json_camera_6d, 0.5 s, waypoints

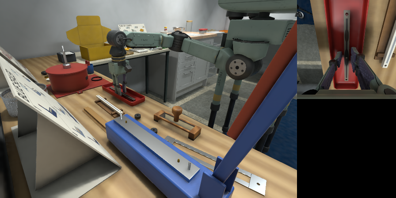R -138 -45 822, 0 89 45, -73 31 -61, 26. Base. Camera 1161, 0 -89 -46
{"arm": {"position": [-0.138, -0.045, 0.822], "rotation": [0.685, 0.329, -0.650, -0.728, 0.314, -0.609], "gripper": 0.026}, "base": [0.000, 0.000, 0.000]}

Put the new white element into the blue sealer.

{"arm": {"position": [-0.151, -0.069, 0.755], "rotation": [0.679, 0.332, -0.655, -0.734, 0.309, -0.604], "gripper": 0.029}, "base": [0.000, 0.000, 0.000]}
